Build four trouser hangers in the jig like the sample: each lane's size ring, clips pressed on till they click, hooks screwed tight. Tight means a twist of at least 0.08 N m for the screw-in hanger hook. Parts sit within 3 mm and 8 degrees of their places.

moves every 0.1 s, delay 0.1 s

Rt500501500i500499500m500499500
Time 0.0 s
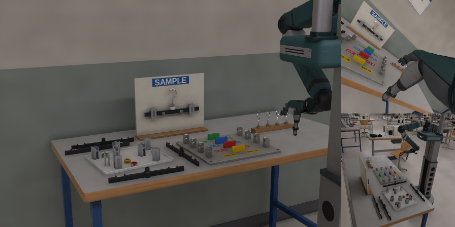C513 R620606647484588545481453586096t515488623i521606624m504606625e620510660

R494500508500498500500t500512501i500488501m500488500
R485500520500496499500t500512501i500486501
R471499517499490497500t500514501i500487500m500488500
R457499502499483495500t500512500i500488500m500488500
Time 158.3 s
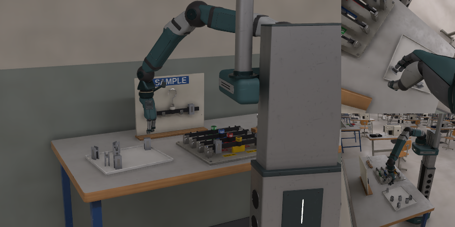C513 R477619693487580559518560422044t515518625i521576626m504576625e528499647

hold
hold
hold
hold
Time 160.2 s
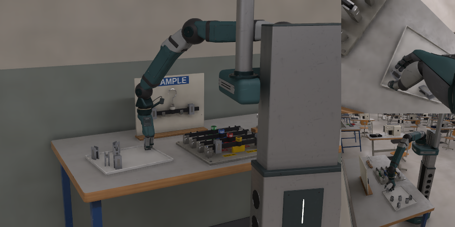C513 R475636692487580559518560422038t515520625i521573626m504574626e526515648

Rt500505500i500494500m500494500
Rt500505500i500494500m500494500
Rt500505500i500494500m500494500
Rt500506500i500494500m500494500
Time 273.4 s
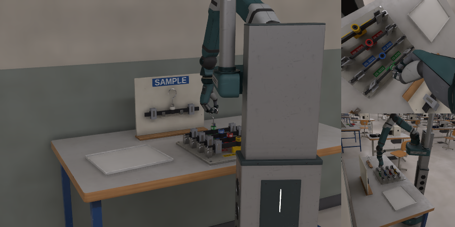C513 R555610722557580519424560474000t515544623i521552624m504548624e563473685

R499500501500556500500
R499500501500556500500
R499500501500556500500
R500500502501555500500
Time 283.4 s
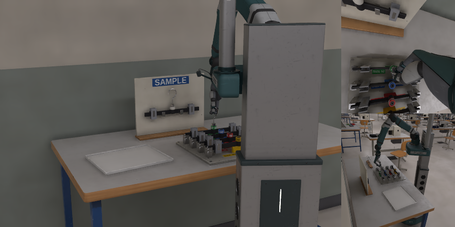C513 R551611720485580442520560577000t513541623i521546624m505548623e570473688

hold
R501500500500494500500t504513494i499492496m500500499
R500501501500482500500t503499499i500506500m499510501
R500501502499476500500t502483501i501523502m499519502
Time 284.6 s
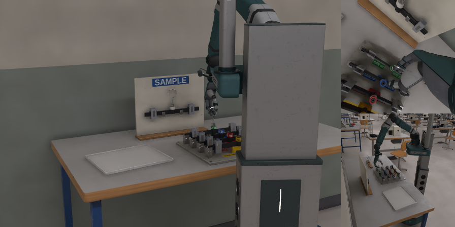C513 R552608720519580443474560576039t515521624i521573625m504577625e568472687

R502468502500498500500m500496500
R515473509500496500500m500491499
R532491519500493500500
R542506527500491500500m500496500
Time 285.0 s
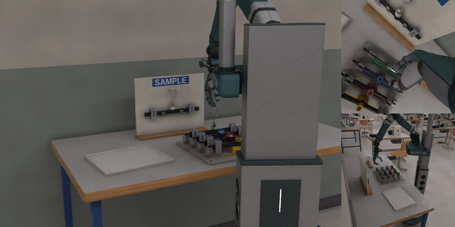C513 R557598723523580445470560574039t515521624i521573625m504576625e574467685

R544510529500491500500
R544509527500490500500
R544508526500489500500
R545509528500489500500
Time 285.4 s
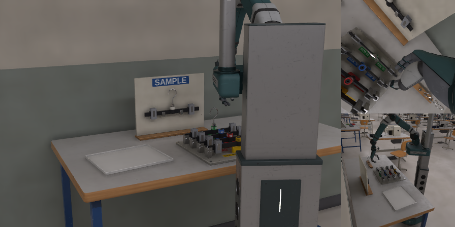C513 R577601735531580448459560569038t515521624i521573625m504573626e584473691

R545510528500488500500
R544509527500488500500
R544509527500488500500
R544509527501487500500
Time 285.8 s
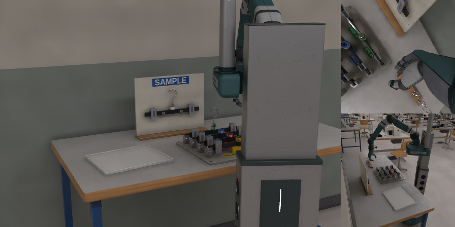C513 R597605747539579454448561560038t515521624i521573625m504573626e595483697

R544509527501486500500
R544509527500486500500
R544509527500487500500
R539508524501488500500
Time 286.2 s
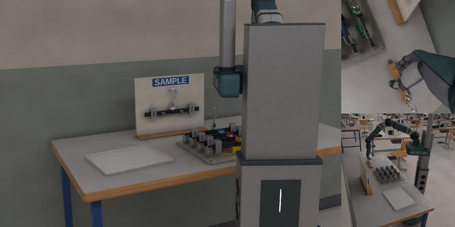C513 R617609759548580462437561548038t515521624i521573625m504573626e604495701

R531507518501490500500
R519504511501494500500
R507501505500497500500
R501500501
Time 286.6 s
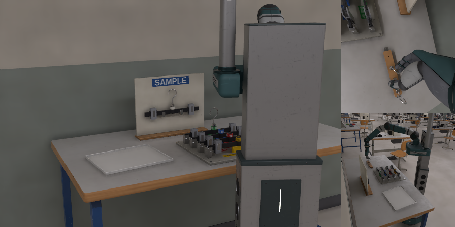C513 R629612766552580469431560541038t515521624i521573625m504573626e609502703

hold
hold
R499502500
R498515501
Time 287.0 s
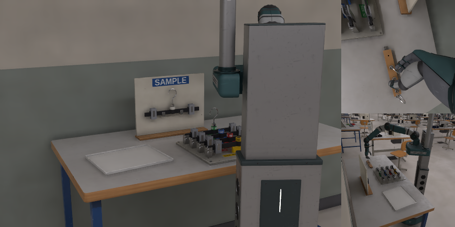C513 R629612766552580469431560540038t515521624i521573625m504573626e609503703

R498527502500501500500
R499527502
R500521501
R500511499
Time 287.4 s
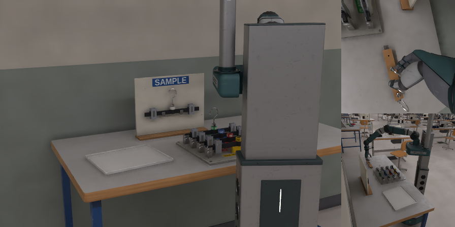C513 R628622767551580468431560541038t515521624i521573625m504573626e609512704

R500504499
hold
hold
hold
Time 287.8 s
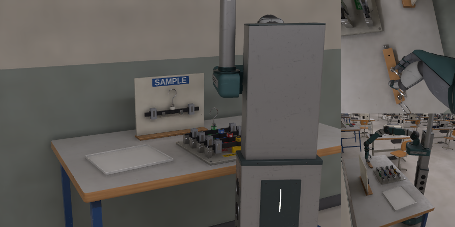C513 R628624767552580469431560541038t515521624i521573625m504573626e609513704

Rt502514500i501492501m500490501
Rt502517500m500489500
Rt502518499i501492501m500488499
Rt502514498i500489499m501487496
Rt501509498i499488498m501488496
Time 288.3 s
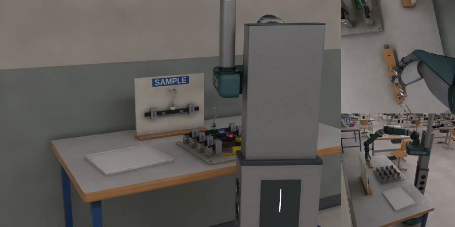C513 R628624767552580469431560541009t517538624i522564626m504561625e609513704

Ri499487497
Rm500496499
hold
hold
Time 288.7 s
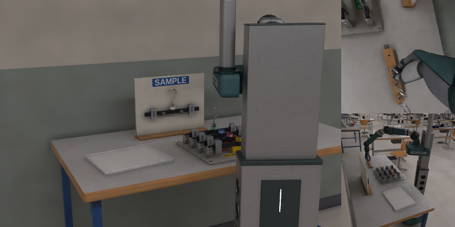C513 R628624767552580469431560541000t517542623i521553625m505550622e609513704

hold
R500491500
R500483500
R499479499
R497479497500501500500
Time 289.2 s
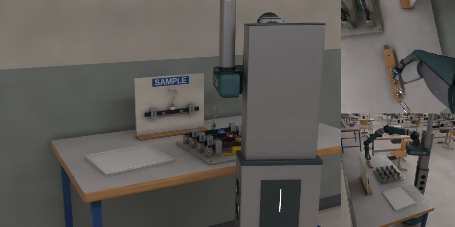C513 R628619767552580469431560541000t517542623i521553625m505550622e609507703

R493484494500503500500
R489490490500504500500
R483493484500506500500
R477493478500508500500
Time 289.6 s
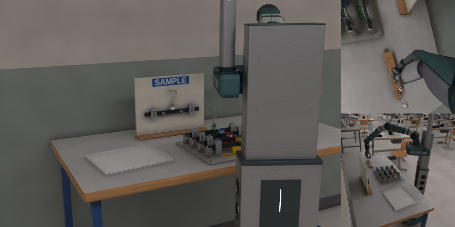C513 R624613763550580467433560544000t517542623i521553625m505550622e606498702

R471493473500510500500
R467493469500511500500
R464494467499512500500
R463494465499512500500
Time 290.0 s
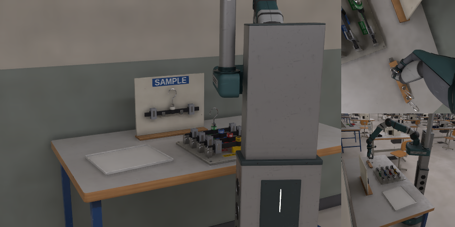C513 R610610751545580460441560554000t517542623i521553625m505550622e599485698

R462493464500512500500
R462493464500511500500
R462493464499510500500
R462493465499510500500
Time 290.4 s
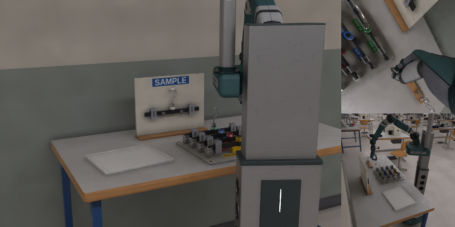C513 R593607735537580453451560563000t517542623i521553625m505550622e590475693

R462494465500510500500
R463494464500509500500
R464494465499508500500
R465496467499507500500
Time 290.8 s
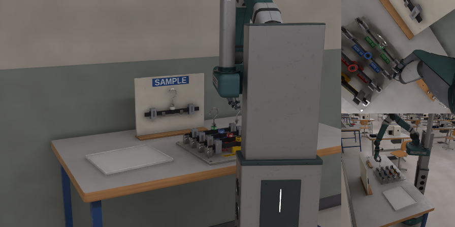C513 R576605720530580448460560569000t517542623i521553625m505550622e581467686

R469498471500506500500
R474499475500505500500
R480499481
R485500486500502500500
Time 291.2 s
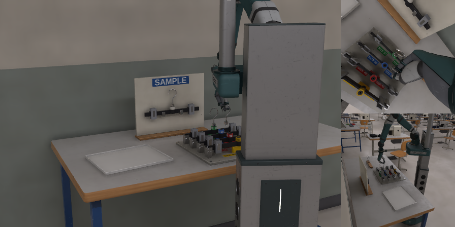C513 R563604708526580446466560572000t517542623i521553625m505550622e573464682

R490500491
R495500495
hold
hold
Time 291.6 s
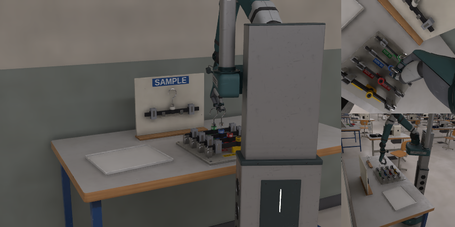C513 R559604704525580446467560573000t517542623i521553625m505550622e571463680

hold
R500500500
hold
hold
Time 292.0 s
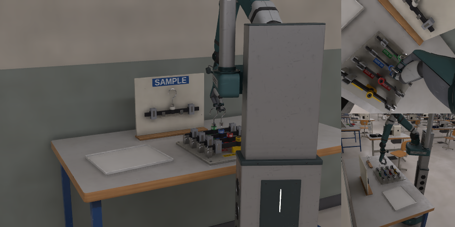C513 R559604704525580445467560573000t517542623i521553625m505550622e571463680

hold
hold
hold
R500500500500501500500
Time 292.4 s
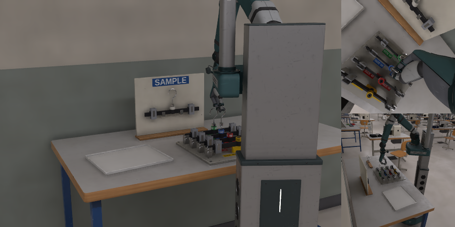C513 R559604704525580445467560573000t517542623i521553625m505550622e571463680

R500501500
R501502500500501500500
R501502500500502500500
R501502500500502500500
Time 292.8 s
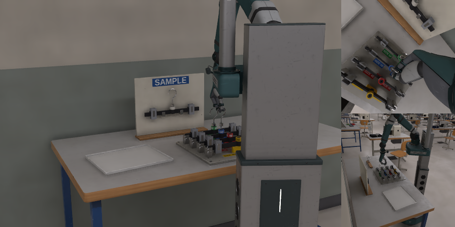C513 R559604704524580445468560573000t517542623i521553625m505550622e571464681

R500502500500502500500
R500502500
R500502500500501500500
R501503500
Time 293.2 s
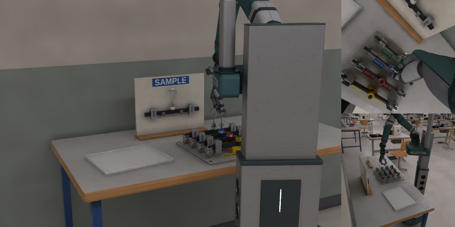C513 R559605704523580444470560574000t517542623i521553625m505550622e571465682

R501505500
R500506500
R500505500
hold
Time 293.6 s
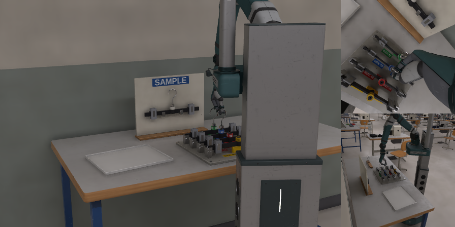C513 R559607704522580444470560574000t517542623i521553625m505550622e570466683

R500501500
hold
hold
hold
R501502500
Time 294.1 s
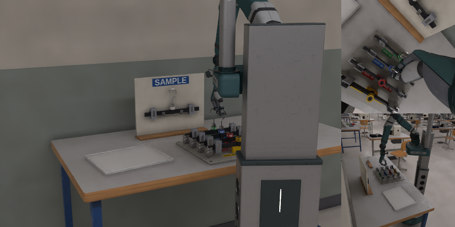C513 R559608704522580444470560574000t517542623i521553625m505550622e570467683

R502504500500501500500
R502503500500509500500
R502501500500519500500
R502500500500533500500
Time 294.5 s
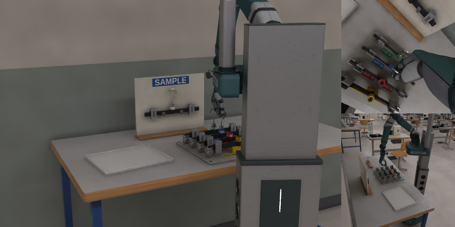C513 R560609704517580442477560577000t517542623i521553625m505550622e571467684

R502500501500545500500
R502500501500550500500
R501500501500551500500
R502500500500551500500m500500499
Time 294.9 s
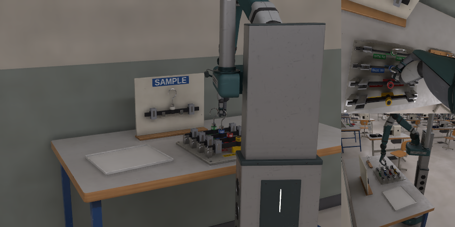C513 R559609705478580444530560574000t517542623i521553624m505550622e574466684

R502500500500551500500
R502500499500551500500m499500499
R502500499500551500500m499500500
R502500499500551500500m499500501
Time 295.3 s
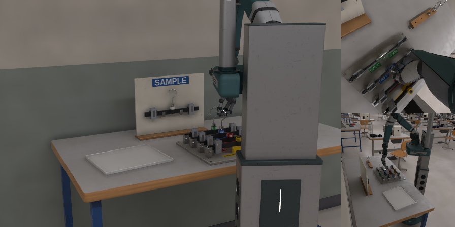C513 R558609706445580476573560533000t517542623i521553624m504550621e574465683

R502500499500551500500m500501502
R501500499500551500500t501507498m501501502
R501500498499551500500t501510497m502500502
R501500498499551500500t502513496m501499500
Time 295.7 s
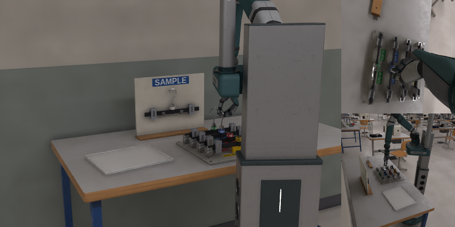C513 R559609707443580521575560473000t517542623i521553624m504551623e571464681

R501500499500549500500t502515494m500499498
R501499499500537500500t502508497
R500498499500522500500t501506498
R500496500500510500500t501502499
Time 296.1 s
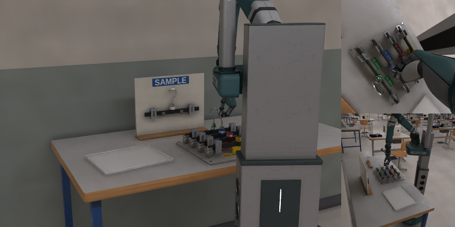C513 R560609707466580550545560434000t517545623i521555625m505551622e569463680

R501495501t501500500
hold
Rm500498500
Rm499498499
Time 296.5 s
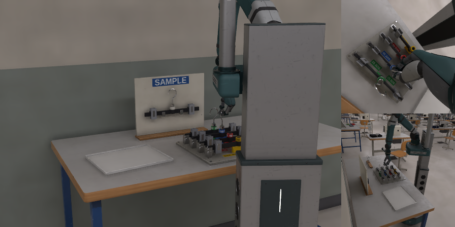C513 R560607708469580552541560432000t517543623i521554625m505551622e569463679

Rt501502499m499498499
hold
Rm500499499
Rm501500500
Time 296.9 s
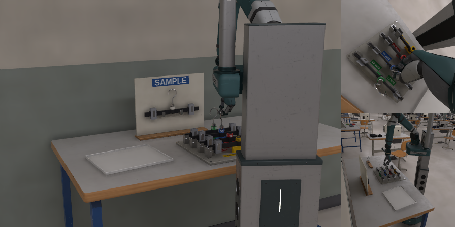C513 R560608708469580552541560432000t517542623i521553625m504549621e569463679

Rm502501500
Rm502502501
Rm501502501
R500500500500498500500t498488501i500509501m499512504
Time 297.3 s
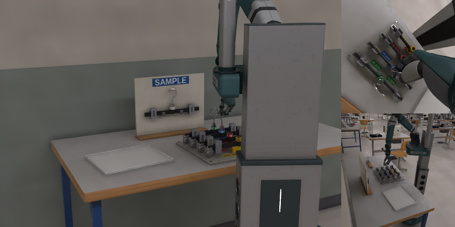C513 R560608708469580552541560432000t517542623i521553625m506550622e569463679

R501502500500487500500t498479501i500514501m499517503
R501503500500475500500i500517501m499516502
R501502501500470500500i500513500m499511500
R501499501500469500500i500506500m499506500
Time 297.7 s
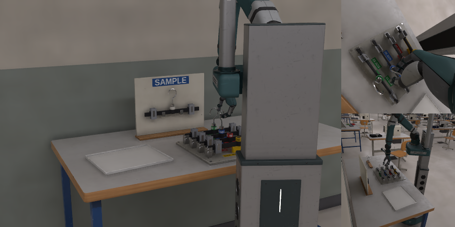C513 R559608707457580542557560444029t515524624i521569626m505568625e570463680

R503494501500464500500
R505488501500458500500
R507483503500452500500
R508482505500448500500
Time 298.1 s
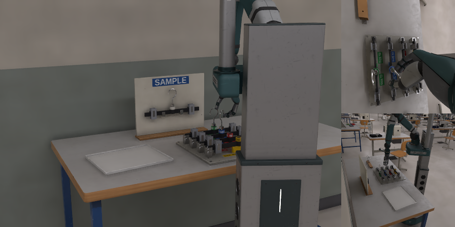C513 R560605707441580512578560485036t515521624i521572626m504572625e576460678

R503486507500446500500
R498492508500444500500
R494497507500443500500
R492499506500443500500
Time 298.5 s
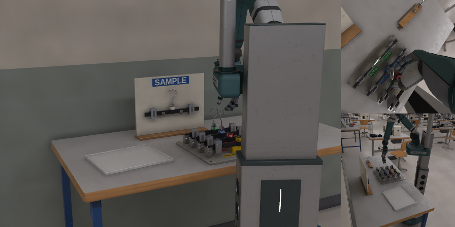C513 R562600708451580465565560547036t515521624i521572626m504572625e578459678

R491500504500443500500
R491500502500444500500
R491500500500444500500
R491500498500443500500
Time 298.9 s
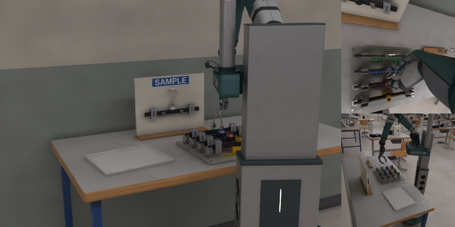C513 R559600708495580440507560579036t515521624i521572626m504572625e574461679

R492500496500443500500
R493500494500444500500
R494500492500444500500
R496500492500444500500
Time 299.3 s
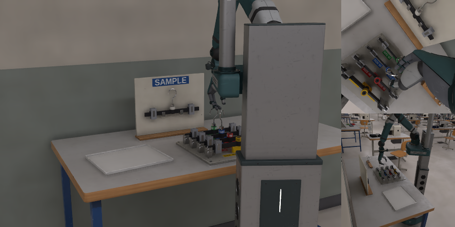C513 R558600707542580457444560557036t515521624i521572626m504572625e569462678

R498499491500444500500
R500499491500444500500
R502500491500443500500
R504500491500443500500
